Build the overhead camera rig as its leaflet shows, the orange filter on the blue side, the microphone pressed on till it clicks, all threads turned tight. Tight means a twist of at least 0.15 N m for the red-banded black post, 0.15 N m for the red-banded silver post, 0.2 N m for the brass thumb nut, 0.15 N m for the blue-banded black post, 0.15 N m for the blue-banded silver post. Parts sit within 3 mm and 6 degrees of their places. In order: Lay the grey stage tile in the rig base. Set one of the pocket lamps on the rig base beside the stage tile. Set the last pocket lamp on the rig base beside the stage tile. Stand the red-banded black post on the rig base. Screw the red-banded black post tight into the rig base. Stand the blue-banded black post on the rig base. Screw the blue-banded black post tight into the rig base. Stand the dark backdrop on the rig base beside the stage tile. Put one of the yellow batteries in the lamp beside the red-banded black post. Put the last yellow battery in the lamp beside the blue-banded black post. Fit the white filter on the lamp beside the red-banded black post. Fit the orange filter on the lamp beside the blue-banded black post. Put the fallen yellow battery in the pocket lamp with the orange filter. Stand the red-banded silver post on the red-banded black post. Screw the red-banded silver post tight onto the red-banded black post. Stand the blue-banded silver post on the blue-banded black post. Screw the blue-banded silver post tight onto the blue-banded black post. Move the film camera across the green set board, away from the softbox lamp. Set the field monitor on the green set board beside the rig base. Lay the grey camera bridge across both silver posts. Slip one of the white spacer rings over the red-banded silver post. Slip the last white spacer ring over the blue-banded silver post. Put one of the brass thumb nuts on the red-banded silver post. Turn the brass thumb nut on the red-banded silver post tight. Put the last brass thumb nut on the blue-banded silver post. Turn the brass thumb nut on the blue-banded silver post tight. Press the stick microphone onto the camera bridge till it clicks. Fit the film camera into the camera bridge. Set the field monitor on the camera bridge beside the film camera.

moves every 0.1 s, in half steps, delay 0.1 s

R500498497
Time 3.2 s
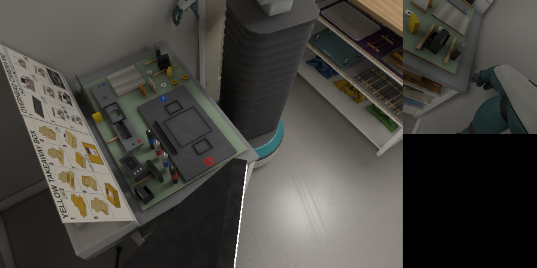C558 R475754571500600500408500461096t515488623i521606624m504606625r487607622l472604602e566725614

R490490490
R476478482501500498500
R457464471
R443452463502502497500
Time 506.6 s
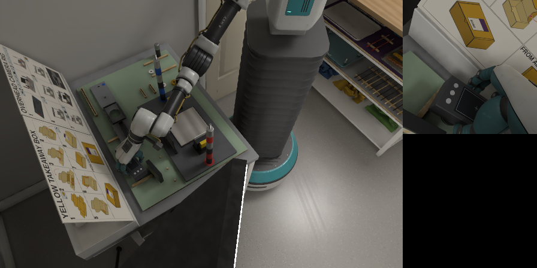C558 R427770374500600500426500433055t515511625i524581626m506581625r490540566l479539559e491711457

Rt500512499i499494499m500493499r500500499l500500499
Rt502525496i499487498m500486497r500500497l500500497
Rt503535491i498480497m499481495
Rt503534491r500500497l501500497
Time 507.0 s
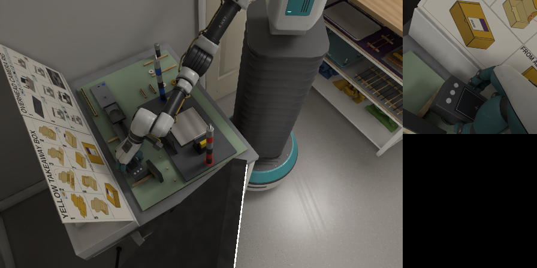C558 R427770375500600500426500433051t515514624i524580625m506580625r490540564l479539557e491711457

Rt503536490i498480496m499481494r500500497
Rr500500497l501501498
Rm500481495r500500497l500500498
hold
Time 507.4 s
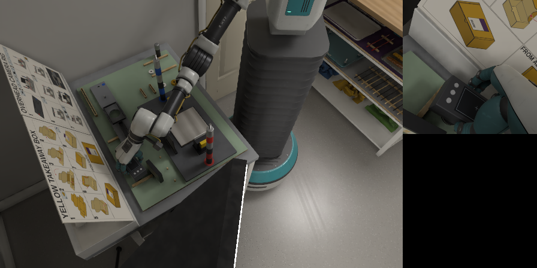C558 R427770375500600500426500433050t515515625i523580625m506580625r490540561l479540555e491711457

R503482502r500501497l500500498
R503460502
R490436510498508499500
R474422528500520497500t502535490r499501499l500501499
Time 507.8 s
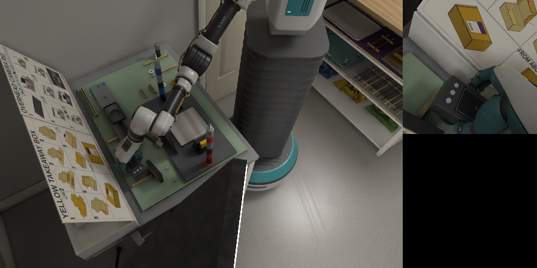C558 R427766375500600500426500433050t516515625i523580625m506579625r490541558l479540552e490712458

R459422545502530494500
R456428552502536491500
R455434554502538491500t502536490r500501499l500501499
R457440555503538492500
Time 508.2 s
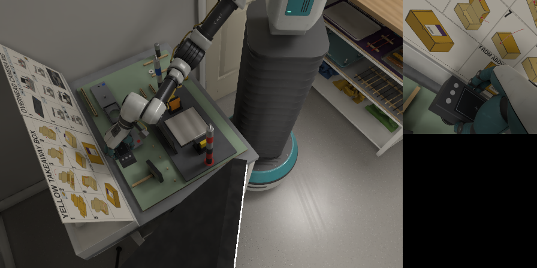C558 R419753383505600500413504450050t515515625i523579625m506579625r490541557l478541552e483709463

R458444556503538492500
R464448558502540494500
R469452559502540497500
R472456561502540497500
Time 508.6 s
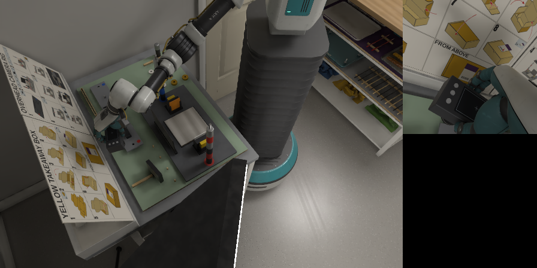C558 R411743394509600500403509476050t515515625i523579625m506579625r490542556l478542551e476704467

R473460560502538497500
R476466562502538497500
R479470562502538497500
R481474563503540500500
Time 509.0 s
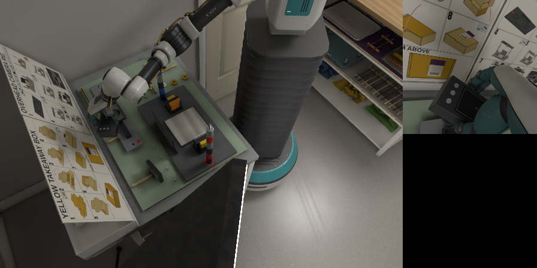C558 R405737405511599498401511503050t515515625i523579625m506579625r490542556l478542551e471700472

R483476560503540500500
R485480561503540500500
R486486562504538501500
R488492563503538502500
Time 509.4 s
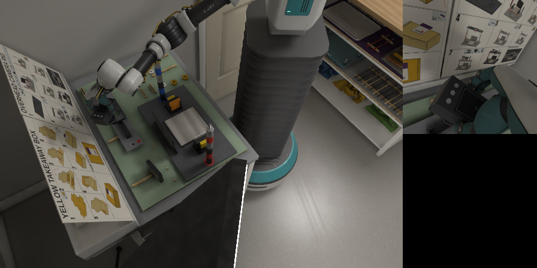C558 R401734417511599497405511530050t515515625i523579625m506579625r490542556l478542551e467696478

R491496563503538502500
R492498564503540502500
R494504565505540504500
R494508565505540504500
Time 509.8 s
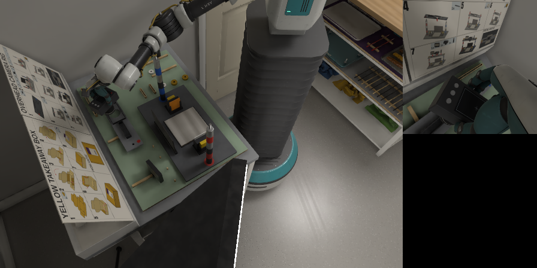C558 R398734429508600496417509555050t515515625i523579625m506579625r490542556l478542551e463692484

R496514566505538504500
R497516568505540504500
R499522569505540504500
R500524570505538504500
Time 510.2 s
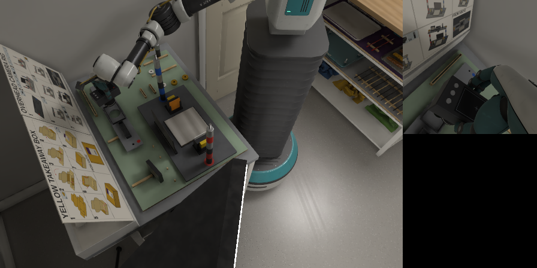C558 R397739442505600497435505575050t515515625i523579625m506579625r490542556l478542551e461689490

R502528571503538502500
R505528571503538502500
R506532572504540501500
R508534576504540501500
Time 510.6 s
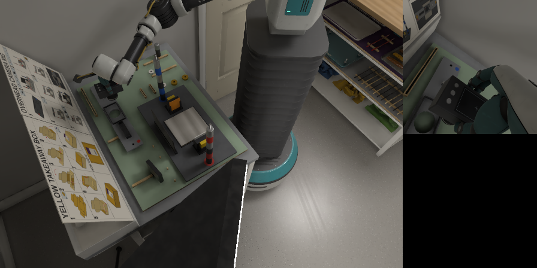C558 R396746456502600499457502590050t515515625i523579625m506579625r490542556l478542551e459685496

R510534577504540501500
R511532576503538502500
R514534572502540501500
R515532574502540501500
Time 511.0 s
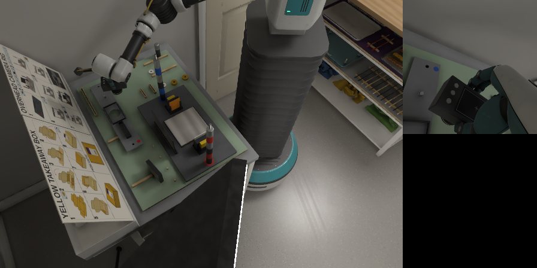C558 R397755470501600500483500599050t515515625i523579625m506579625r490542556l478542551e458683500

R516530572500538500500
R516528572502538501500
R515524564502534501500
R515522554502528501500
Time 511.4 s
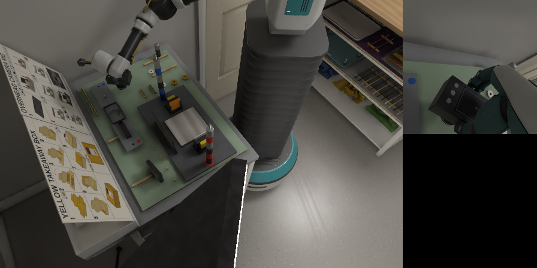C558 R399762484501600501510499599050t515515625i523579625m506579625r490542556l478542551e458682503

R511510536499518502500
hold
R506490505500502500500
hold
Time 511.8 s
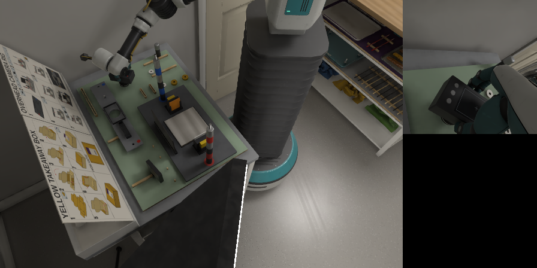C558 R400766491500600500521500598050t515515625i523579625m506579625r490542556l478542551e458682505

R507492500
hold
hold
R506496499
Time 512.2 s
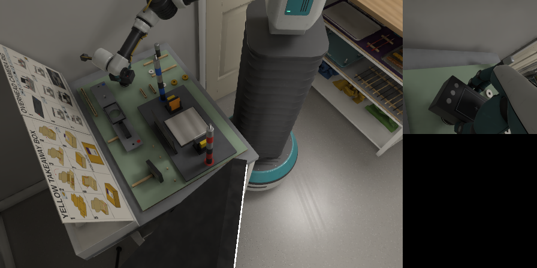C558 R400766490501600500521500598050t515515625i523579625m506579625r490542556l478542551e458683505

R506500499499498502500
R507504500t501536490i499480497r500501500
R507504500498498503500
R507504500
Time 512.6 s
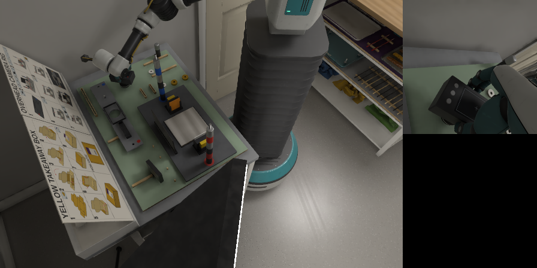C558 R400767490500600500520500598050t514515625i524579625m506579625r490543556l478542551e459684505

R506502499
R507502500
hold
R506494502
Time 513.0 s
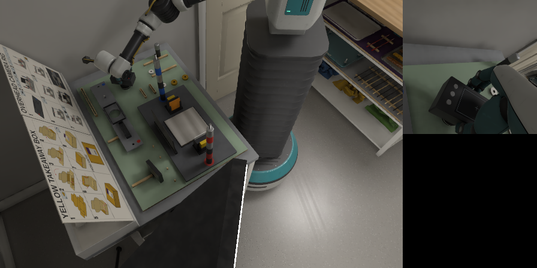C558 R400770490499600499520501598050t513514624i524579626m506580625r490543556l478542551e460687505

R506492502t504536490
hold
hold
hold
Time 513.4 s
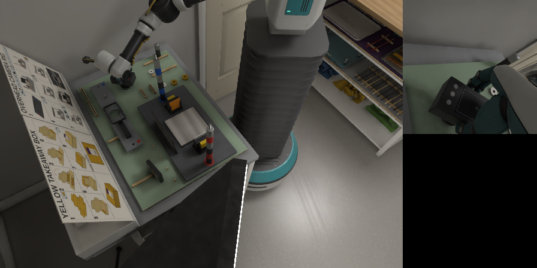C558 R400770490499600499520501598050t513514624i524579626m506580625r490543556l478542551e460686505

hold
Rt505536490
R504494501t503521497i499489499m500489498
Rt500502500i500499500m500499500
Rt499498500i500502500m500502500
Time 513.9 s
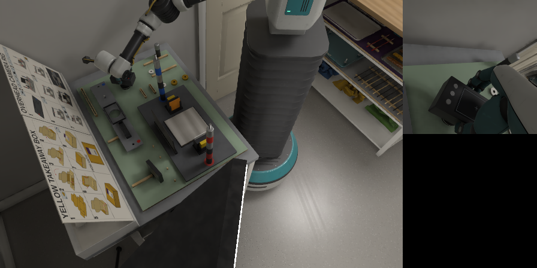C558 R400770490499600499520501598051t514514625i524579626m506580626r490543556l478542551e460687505

Rt499497500i500504500m500504500
Rt500491499i500509500m500509500r500499502l500499501
Rt501492499i500507500m500507500l500498504
Rt501496500i500503500m500502500r500498506l501497504
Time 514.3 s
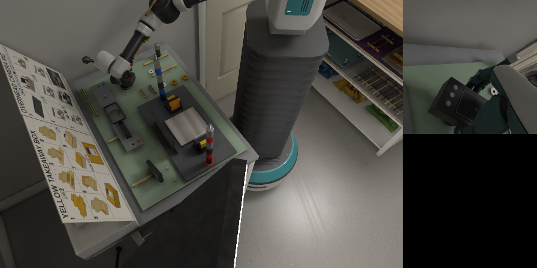C558 R400770490499600499520501598065t513506624i524586626m506587626r490542557l478541552e460687504

Rt501501500r500499504l501499505
hold
Rt501502500r500500502l500500503
Rr500500502
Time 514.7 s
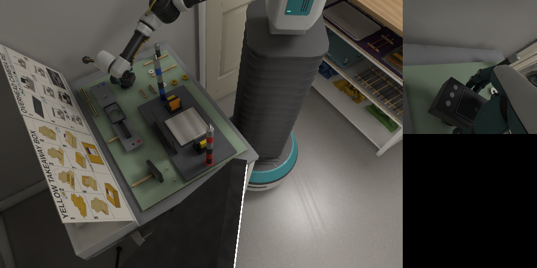C558 R400770490499600499520501598066t515506624i524587626m506587626r490541562l479539557e460687504

Rr500500502l500500502
Rt500501500r500500502
Rr500500502
hold
R507492500
hold
R507492500r500499501
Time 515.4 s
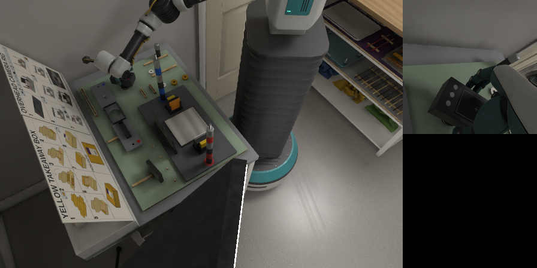C558 R400770490500600499520501598065t515507624i524587626m506587626r490541566l478539559e460687505

hold
hold
R504476501505494496500
R504458501510486493500
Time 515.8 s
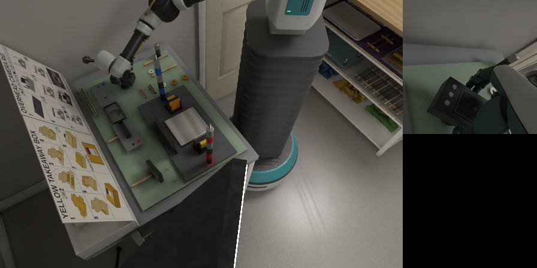C558 R400769490499600499520501598065t515507624i524587626m506587626r490540566l478539559e459686505

R502444501516478489500
R502444501518476486500t500507500i500496499m500494499
R499444484514472485500t500513500i500490499m500488499
R499444462507470488500t500512500i500488500m500488500
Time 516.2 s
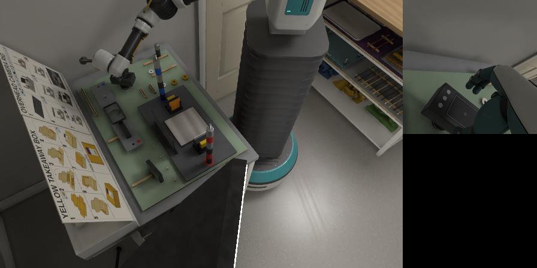C558 R400761490506599508507491599062t515508624i524586626m506585625r490540566l478539559e458683504

R500446433496468492500t500501500i500496500m500497500
R501450411486470495500t500508499i499496500m500497499r500500498l501500499
R503450398481468496500t500502500i500495500m500496500r500500499l501500500
R505452396481468496500t500503500i500495500
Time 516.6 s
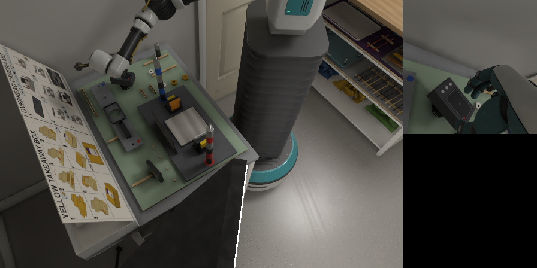C558 R399751478511599509485492599043t515518624i524577625m506575625r490540566l479539559e457680501

R505454399482466497500t500506500i500497500m500497500
R509460404484466495500t501520495i499491498m500492497r500501498l500500498
R511464411484462495500t500504500i500497500m500497500r500501500l500499500
R516468415485462496500t500493501i500502500m500503501r500500501l500500501
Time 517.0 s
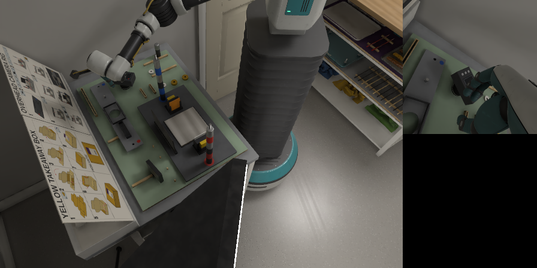C558 R399743458513599500463505593025t515529623i524569625m506569624r490540565l479539559e458684494

R518472421487462498500i500505501m500505502
R520476425488462499500
R520478430490460500500
R522480434493460500500
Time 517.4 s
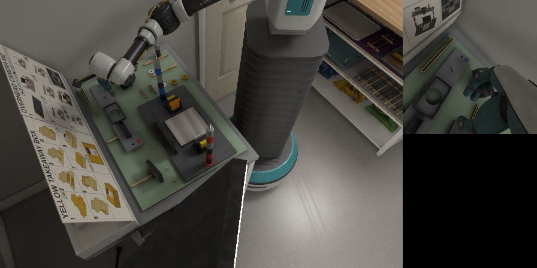C558 R402738441516599495440514579034t515523624i523571625m506571625r490540566l479539560e461688488

R525484436493460500500
R525488439493460500500
R527490440494460501500
R530494443496460502500
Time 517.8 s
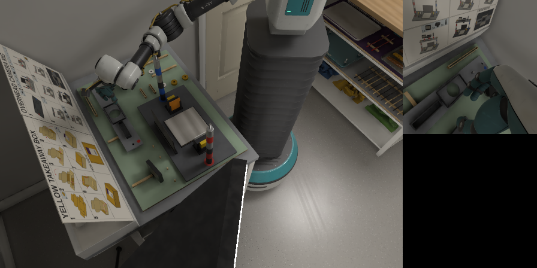C558 R406735427518598495421517558034t515522624i523571625m506571625r490540566l479539560e464692483

R531498445496460502500
R531498445496460502500
R531502448496460502500
R535506449498460503500
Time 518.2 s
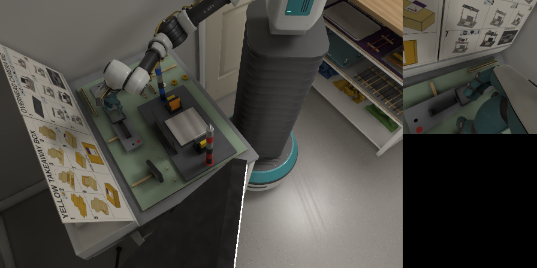C558 R411735417518598498409518537034t515522624i523571625m506571625r490540566l479539560e467697479

R537508450496460505500
R537510450496460505500
R539514451496460505500
R541518451499460504500
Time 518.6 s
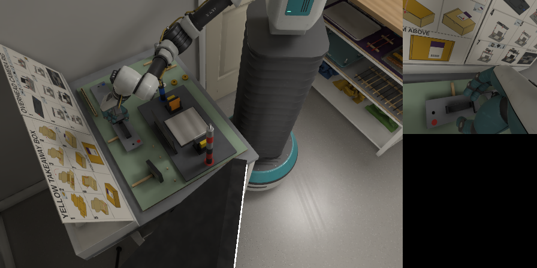C558 R418737406516599501401516506034t515522624i523571625m506571625r490540566l479539560e472702476

R543522449498460506500
R544524451498460506500
R547528450497462508500
R549532447497462508500
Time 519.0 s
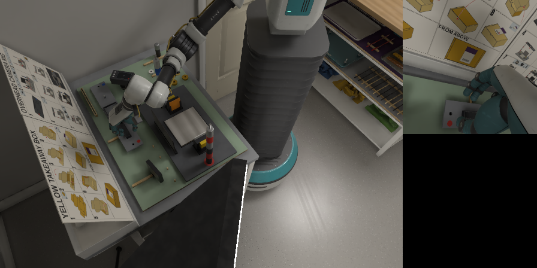C558 R426742396511599504403512478034t515522624i523571625m506571625r490540566l479539560e478708472

R553538445495460506500
R557542443495460506500
R562546439494462508500
R564546438492466507500
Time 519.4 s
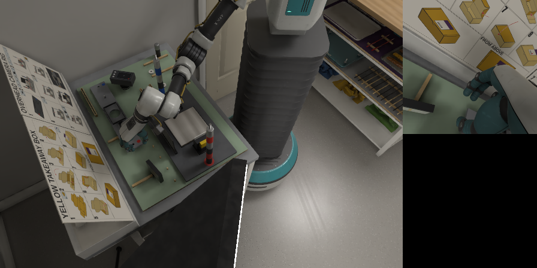C558 R436750385506600504412507452034t515522624i523571625m506571625r490540566l479539560e486714468

R558540446492470507500
R545530459494478505500
R527518477498486503500
hold
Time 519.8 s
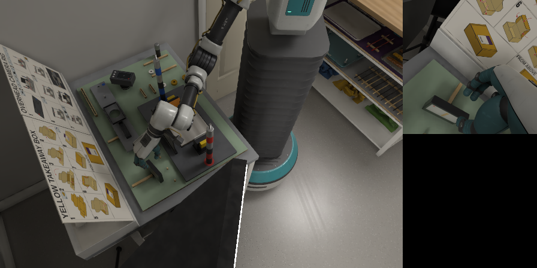C558 R447758373501600501424501435034t515522624i523571625m506571625r490540566l479539560e496719463

hold
hold
hold
hold
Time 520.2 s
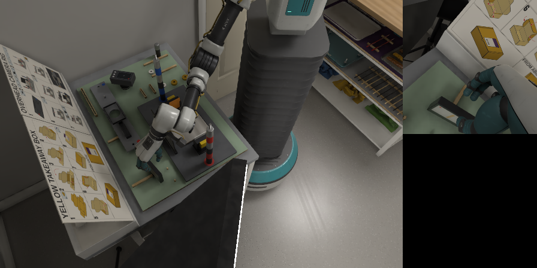C558 R448759372500600501426501433034t515522624i523571625m506571625r490540566l479539560e497719463

R500496503
hold
R500498503
hold
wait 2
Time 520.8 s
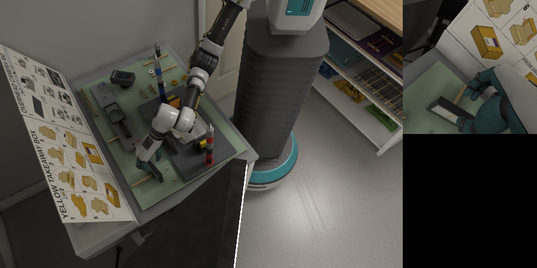C558 R448760372500600501426501433034t515522624i523571625m506571625r490540566l479539560e497719463

R500518503
R500542503497500500500
R502554504
R502548504
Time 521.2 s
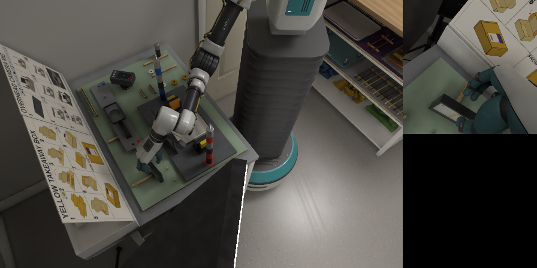C558 R448765372500600500426500433034t515522624i523571625m506571625r490540566l479539560e498720463

R502528504
hold
hold
R502496501t500505500i500496500m500495500
hold
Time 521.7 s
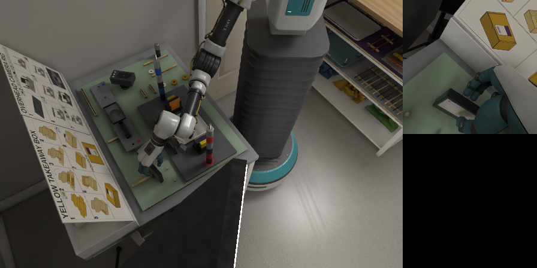C558 R448771373500600500426500433034t515522624i523571625m506571625r490540566l479539560e499721463

Ri500495500m500495500
Rt500503500i500496500m500495500
Rt500503500i500496500m500495500
Rt500503500i500495500m500494500
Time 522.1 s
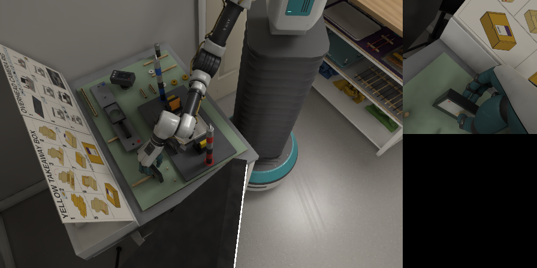C558 R447771372500600500426500433023t515527624i523566625m506565626r490540566l479539560e499720463

Rt500504500i500495500m500494500
Ri500495500m500494500
Rt499501500i500495500m500499499
Rt499499500i500495500m500500499
